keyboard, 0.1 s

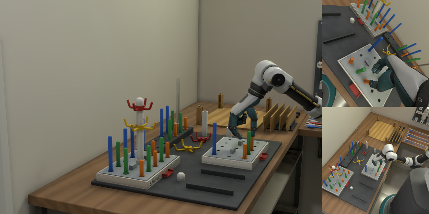R 290 445 1558, 19 98 -1, -98 19 7, 27, tips 15 26 125, 24 68 125, 7 68 125, -10 40 66, -22 39 60. Base. Camera 541, 0 22 98, 100 0 0

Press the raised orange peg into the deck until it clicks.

> r1 x17 thumb 1 0 0
